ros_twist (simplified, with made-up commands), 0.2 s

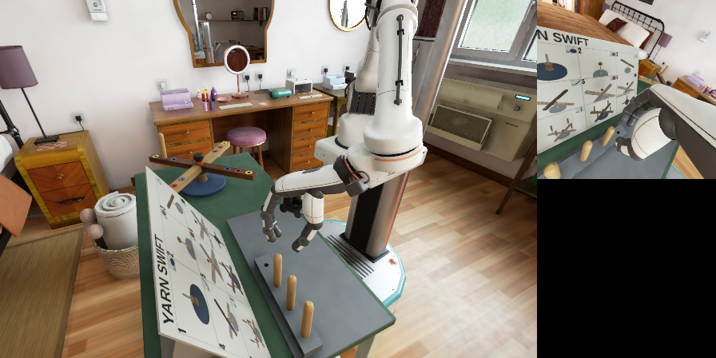R 616 282 160, 22 1 -97, 40 -92 8, 34, tips 21 39 176, 34 95 178, 9 94 178, -14 57 94, -30 55 85. Base. Camera 882 619 577, -47 -71 -53, -84 55 0

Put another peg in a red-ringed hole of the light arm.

twist: {linear: {x: 0.045, y: 0.004, z: -0.085}, angular: {x: -0.05, y: 0.08, z: 0.13}}
gripper: {position: 0.034}
thumb: {thumb_x: 0.000, thumb_y: 0.000, thumb_z: 0.000}
index: {index_x: 0.000, index_y: 0.000, index_z: 0.000}
middle: {middle_x: 0.000, middle_y: 0.000, middle_z: 0.000}
ring: {ring_x: 0.000, ring_y: 0.000, ring_z: 0.000}
little: {little_x: 0.000, little_y: 0.000, little_z: 0.000}
cmd_vel: {linear: {x: 0.000, y: 0.000}, angular: {z: 0.00}}
